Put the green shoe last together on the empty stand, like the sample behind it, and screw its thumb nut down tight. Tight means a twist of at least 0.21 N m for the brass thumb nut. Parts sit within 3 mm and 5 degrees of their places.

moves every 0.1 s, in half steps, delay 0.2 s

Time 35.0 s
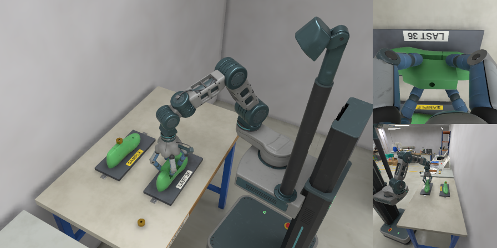C541 R486761488501600502404502472065t500457656i540500657m500541657r455500657e544668519

R500510500i469502487m504469488r529502490
R500510500i469502487m504469488r529502490
R502510500i469502487m504469488r529502490
R500510500i469502487m504469488r529502490
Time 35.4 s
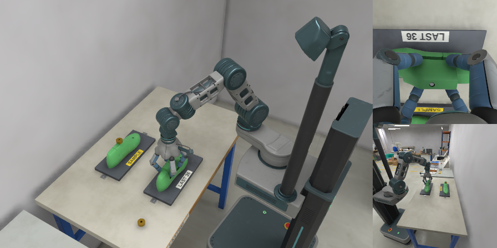C541 R486764488501600502404502472065t500457656i540500657m500541657r455500657e543668518

R500510500i469502487m504469488r529502490
R500510500i469502487m504469488r528502490
R500508502i469502487m504469488r528502490
R500506502i469502487m504469488r528502490
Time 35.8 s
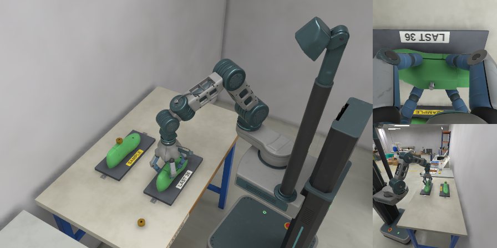C541 R486766487501600502404502472065t500457656i540500657m500541657r455500657e542669518

Ri469502487m504469488r528502490
Ri469502487m504469488r528502490
Ri469502487m504469488r528502490
Rt500515496i473502490m503473490r524502492
Rt500506499i489501497m502489497r510501498
R500500500t500499500i501500500m500501500r499500500
R500498500t500497500i503500500m500503500r497500500
R500494500t500496500i504500500m500504500r496500500
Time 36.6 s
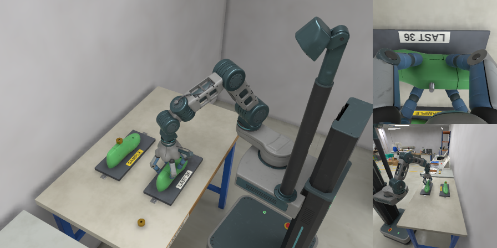C541 R486767488501600501404501472065t500457656i540500657m500541657r455500657e542669518

R500484498t500492500i511500500m500509500r492500500
R497474494t500492501i512500500m500510501r492500501
R489460475500494500500t500496501i508500501m500507501r497500501
R479448452500486500500i503500500
